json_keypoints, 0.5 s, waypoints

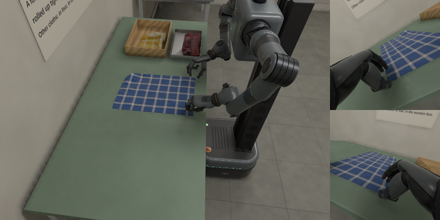R 299 -1 42, 24 47 -85, 96 -1 26, 34, tips 17 21 123, 26 72 125, 6 72 124, -13 40 67. L 303 278 46, 26 -17 -95, -96 1 -26, 34, tips 17 -21 123, 26 -72 125, 6 -72 125, -13 -40 67. Base. Camera 391 1151 963, 5 -68 -73, -100 -8 1
{"right": {"points": [270.7, -57.2, 144.1, 272.9, -0.3, 35.0, 325.5, -1.1, 49.3], "thumb": [16.9, 21.2, 123.5], "index": [25.8, 72.2, 124.5], "middle": [5.6, 72.1, 124.2], "ring": [-13.1, 40.1, 66.9]}, "left": {"points": [271.8, 298.9, 160.1, 276.8, 278.3, 38.9, 329.2, 277.8, 53.3], "thumb": [16.5, -21.2, 123.2], "index": [25.8, -71.9, 124.9], "middle": [5.6, -72.3, 124.6], "ring": [-13.1, -40.3, 66.7]}, "base": [0.0, 0.0, 0.000]}

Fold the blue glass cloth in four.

{"right": {"points": [291.8, -57.2, 184.7, 283.7, -0.9, 75.5, 337.9, -1.4, 85.2], "thumb": [17.1, 21.3, 123.5], "index": [25.9, 72.1, 124.0], "middle": [5.6, 72.1, 124.3], "ring": [-13.3, 40.0, 67.1]}, "left": {"points": [292.5, 298.2, 200.2, 286.7, 277.8, 78.9, 340.9, 277.3, 88.9], "thumb": [16.7, -21.3, 123.2], "index": [25.7, -71.8, 124.9], "middle": [5.6, -72.2, 124.6], "ring": [-13.5, -40.1, 66.4]}}
